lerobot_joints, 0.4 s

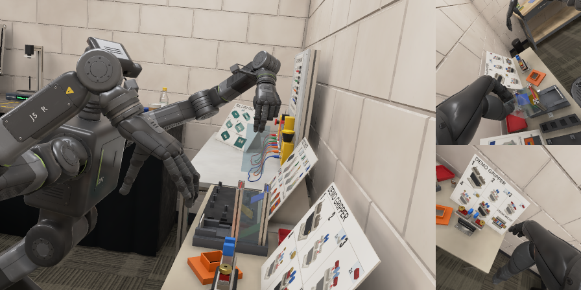R joints 41 95 11 109 98 -96 20, 362 -449 295, 0 0 -100, 100 0 0, 96, tips 15 -12 123, 21 106 124, 4 106 125, -13 107 122, -28 104 102. L joints 120 28 -72 62 122 -93 -35, 530 106 345, -1 -3 -100, -13 99 -3, 0, tips 15 -40 124, 23 -52 126, 6 -54 125, -10 -42 56, -22 -42 51. Torso joints 204. Base. Camera 511 -1090 524, -8 98 -20, 99 10 10
{"right_j1.pos": 41.4, "right_j2.pos": 95.5, "right_j3.pos": 11.2, "right_j4.pos": 109.3, "right_j5.pos": 97.8, "right_j6.pos": -95.7, "right_j7.pos": 20.4, "right_grip.pos": 100, "right_thumb_x.pos": 14.9, "right_thumb_y.pos": -12.0, "right_thumb_z.pos": 123.1, "right_index_x.pos": 21.1, "right_index_y.pos": 105.6, "right_index_z.pos": 124.2, "right_middle_x.pos": 3.9, "right_middle_y.pos": 106.3, "right_middle_z.pos": 125.3, "right_ring_x.pos": -12.6, "right_ring_y.pos": 106.7, "right_ring_z.pos": 121.6, "right_little_x.pos": -28.2, "right_little_y.pos": 104.3, "right_little_z.pos": 102.2, "left_j1.pos": 119.6, "left_j2.pos": 28.1, "left_j3.pos": -72.4, "left_j4.pos": 61.9, "left_j5.pos": 121.8, "left_j6.pos": -93.3, "left_j7.pos": -35.4, "left_grip.pos": 0, "left_thumb_x.pos": 14.7, "left_thumb_y.pos": -39.7, "left_thumb_z.pos": 124.0, "left_index_x.pos": 23.3, "left_index_y.pos": -52.4, "left_index_z.pos": 125.7, "left_middle_x.pos": 6.2, "left_middle_y.pos": -54.0, "left_middle_z.pos": 125.1, "left_ring_x.pos": -10.0, "left_ring_y.pos": -41.9, "left_ring_z.pos": 56.2, "left_little_x.pos": -21.9, "left_little_y.pos": -41.9, "left_little_z.pos": 50.9, "t1.pos": 203.9, "forward.pos": 0.0, "left.pos": 0.0, "turn_left.pos": 0.0}

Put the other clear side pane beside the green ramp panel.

{"right_j1.pos": 41.1, "right_j2.pos": 96.1, "right_j3.pos": 11.4, "right_j4.pos": 109.3, "right_j5.pos": 98.4, "right_j6.pos": -95.3, "right_j7.pos": 20.5, "right_grip.pos": 100, "right_thumb_x.pos": 14.9, "right_thumb_y.pos": -12.0, "right_thumb_z.pos": 123.1, "right_index_x.pos": 21.1, "right_index_y.pos": 105.6, "right_index_z.pos": 124.3, "right_middle_x.pos": 3.9, "right_middle_y.pos": 106.3, "right_middle_z.pos": 125.3, "right_ring_x.pos": -12.6, "right_ring_y.pos": 106.7, "right_ring_z.pos": 121.6, "right_little_x.pos": -28.2, "right_little_y.pos": 104.3, "right_little_z.pos": 102.2, "left_j1.pos": 119.1, "left_j2.pos": 20.2, "left_j3.pos": -72.1, "left_j4.pos": 53.0, "left_j5.pos": 123.0, "left_j6.pos": -95.4, "left_j7.pos": -43.5, "left_grip.pos": 1, "left_thumb_x.pos": 16.2, "left_thumb_y.pos": -51.0, "left_thumb_z.pos": 120.0, "left_index_x.pos": 21.7, "left_index_y.pos": -45.2, "left_index_z.pos": 122.9, "left_middle_x.pos": 5.9, "left_middle_y.pos": -49.8, "left_middle_z.pos": 122.3, "left_ring_x.pos": -10.5, "left_ring_y.pos": -41.4, "left_ring_z.pos": 56.8, "left_little_x.pos": -21.6, "left_little_y.pos": -41.9, "left_little_z.pos": 50.8, "t1.pos": 202.7, "forward.pos": 0.0, "left.pos": 0.0, "turn_left.pos": 0.0}
